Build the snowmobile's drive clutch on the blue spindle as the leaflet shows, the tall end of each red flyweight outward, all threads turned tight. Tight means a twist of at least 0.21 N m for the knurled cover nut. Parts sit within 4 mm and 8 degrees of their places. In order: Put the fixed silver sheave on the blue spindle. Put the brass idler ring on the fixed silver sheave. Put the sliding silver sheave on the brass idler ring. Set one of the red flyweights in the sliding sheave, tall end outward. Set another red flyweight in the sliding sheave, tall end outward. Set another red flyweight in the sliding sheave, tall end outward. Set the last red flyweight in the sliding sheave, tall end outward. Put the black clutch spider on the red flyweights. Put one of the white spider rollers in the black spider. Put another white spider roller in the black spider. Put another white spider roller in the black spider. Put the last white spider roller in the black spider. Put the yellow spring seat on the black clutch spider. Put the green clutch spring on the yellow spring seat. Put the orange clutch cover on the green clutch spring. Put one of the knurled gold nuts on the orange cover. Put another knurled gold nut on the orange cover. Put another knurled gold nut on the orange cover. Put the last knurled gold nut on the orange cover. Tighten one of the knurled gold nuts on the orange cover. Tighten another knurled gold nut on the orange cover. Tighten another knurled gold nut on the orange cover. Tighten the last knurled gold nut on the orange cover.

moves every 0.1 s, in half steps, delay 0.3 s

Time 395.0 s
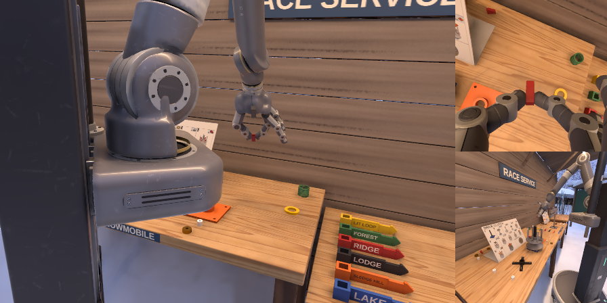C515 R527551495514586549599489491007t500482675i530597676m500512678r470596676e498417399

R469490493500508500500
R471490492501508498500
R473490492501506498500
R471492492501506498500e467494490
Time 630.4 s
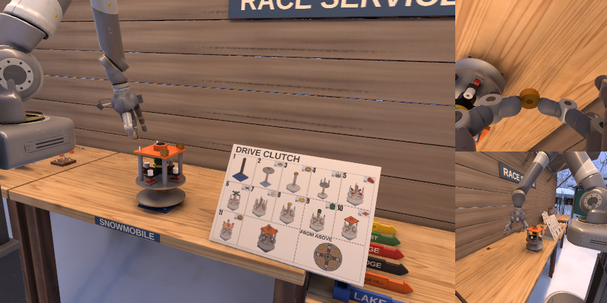C515 R418565531520598509490493599020t500476658i530596676m500519661r470595676e408422460

R540484397497550501500
R540496414497544501500
R538512443498528499500
R530520470496512499500
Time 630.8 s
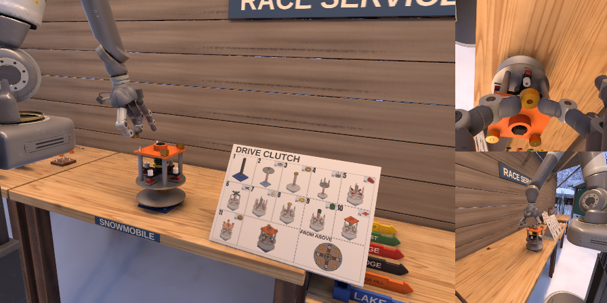C515 R427559505521598502526493596020t500476658i530596676m500519661r470595676e398414444

R517512489
R504502499
R498498499500500500500
hold
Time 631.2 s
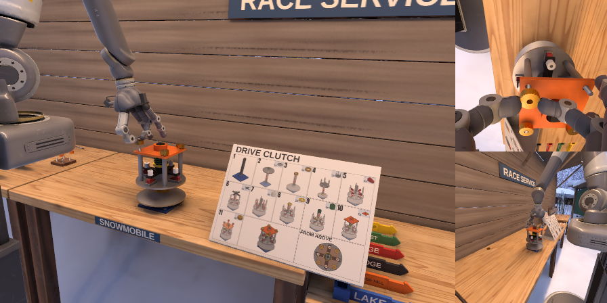C515 R433562497521598498539494592020t500476658i530596676m500519661r470595676e399415443

hold
hold
R499500502501500498500
R499500502503500499500
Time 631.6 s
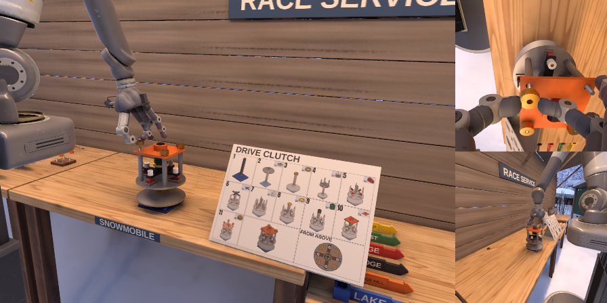C515 R433562497521598498539494592020t500476658i530596676m500519661r470595676e399415443

R500504500
R500506500t500506498i500498500m500488494
R500510500
R500512500
